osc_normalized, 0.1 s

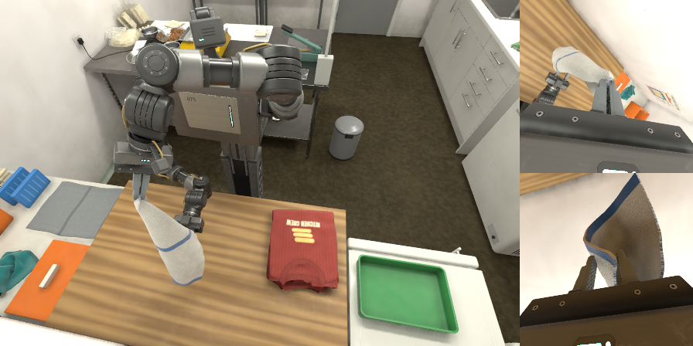R 541 -29 202, 99 9 -6, -9 100 1, 35. L 575 6 635, 42 -26 -87, 47 -76 46, 3. Base. Camera 835 368 1143, -58 -16 -79, -23 97 -3

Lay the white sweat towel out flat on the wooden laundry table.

[0.000, 0.000, 0.000, 0.000, 0.000, 0.000, 0.36, 0.000, 0.000, 0.000, 0.000, 0.000, 0.000, 1.00, 0.000, 0.000, 0.000]
